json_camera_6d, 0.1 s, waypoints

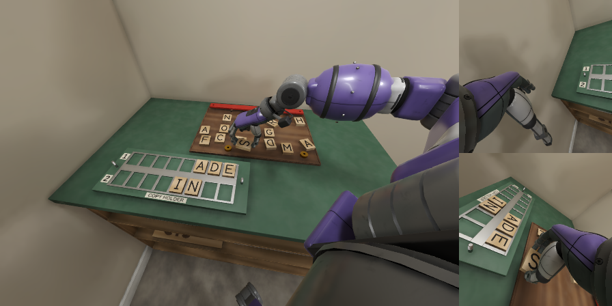R 52 -37 538, -1 66 75, -95 -24 20, 49, tips 15 14 124, 23 78 125, 6 78 125, -10 43 56. L -472 70 208, 0 68 73, 64 56 -52, 96, tips 15 12 123, 21 -106 124, 4 -106 125, -13 -107 122. Base. Head -40 47. Camera 447, 0 -68 -73
{"right": {"position": [0.052, -0.037, 0.538], "rotation": [-0.313, 0.708, -0.633, -0.950, -0.237, 0.204], "gripper": 0.049, "thumb": [0.015, 0.014, 0.124], "index": [0.023, 0.078, 0.125], "middle": [0.006, 0.078, 0.125], "ring": [-0.010, 0.043, 0.056]}, "left": {"position": [-0.472, 0.070, 0.208], "rotation": [0.765, -0.472, 0.439, 0.644, 0.558, -0.523], "gripper": 0.096, "thumb": [0.015, 0.012, 0.123], "index": [0.021, -0.106, 0.124], "middle": [0.004, -0.106, 0.125], "ring": [-0.013, -0.107, 0.122]}, "base": [0.000, 0.000, 0.000], "head": [-0.701, 0.822]}

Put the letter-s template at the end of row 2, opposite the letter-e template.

{"right": {"position": [0.037, -0.010, 0.512], "rotation": [0.077, 0.744, -0.664, -0.997, 0.043, -0.067], "gripper": 0.034, "thumb": [0.017, 0.035, 0.120], "index": [0.023, 0.066, 0.123], "middle": [0.006, 0.066, 0.122], "ring": [-0.010, 0.043, 0.056]}, "left": {"position": [-0.472, 0.071, 0.209], "rotation": [0.764, -0.472, 0.439, 0.645, 0.559, -0.521], "gripper": 0.096, "thumb": [0.015, 0.012, 0.123], "index": [0.021, -0.106, 0.124], "middle": [0.004, -0.106, 0.125], "ring": [-0.013, -0.107, 0.122]}, "base": [0.000, 0.000, 0.000], "head": [-0.697, 0.822]}
